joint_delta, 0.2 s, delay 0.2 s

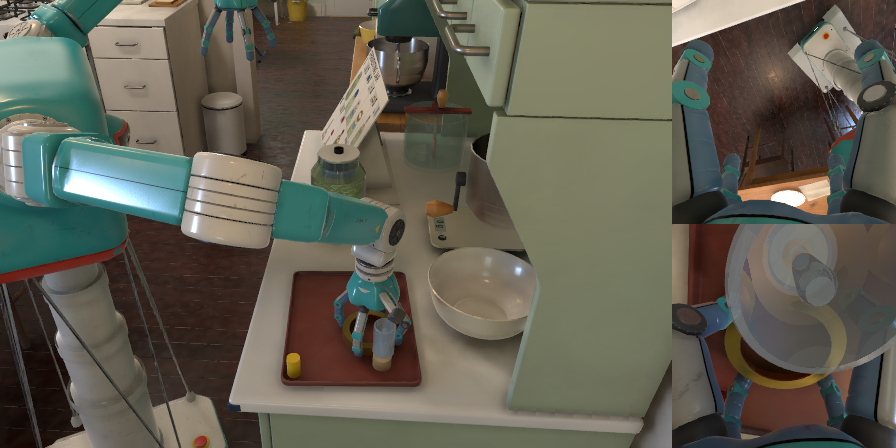R joints 79 76 -103 92 99 -59 -102, 458 -439 878, -1 0 -100, -64 77 0, 84, tips 0 -48 123, 49 0 123, 0 50 123, -48 0 123. L joints 119 45 -79 87 -58 98 -21, 420 91 1231, 0 0 -100, 0 -100 0, 126, tips 0 73 123, 73 0 123, 0 -73 123, -73 0 123. Torso joints 474. Base. Camera 116 -1025 1530, 36 76 -54, 91 -42 0

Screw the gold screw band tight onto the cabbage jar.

R551528499523522455468485t500532491i453500483m500452484r547500483 B500500500
